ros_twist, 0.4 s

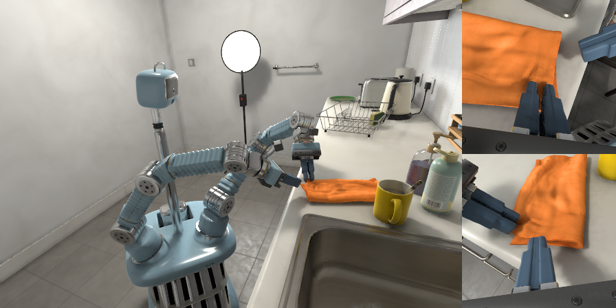R 440 363 947, 13 84 -53, 99 -15 0, 0. L 404 442 927, 67 -33 -67, -44 -90 0, 9. Camera 1012 -49 1350, -87 30 -39, 36 93 -7

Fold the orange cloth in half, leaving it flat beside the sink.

right_twist: {linear: {x: 0.000, y: 0.000, z: 0.000}, angular: {x: 0.00, y: 0.00, z: 0.00}}
right_gripper: {position: 0.000}
left_twist: {linear: {x: 0.007, y: -0.005, z: 0.059}, angular: {x: -0.01, y: 0.01, z: 0.00}}
left_gripper: {position: 0.001}
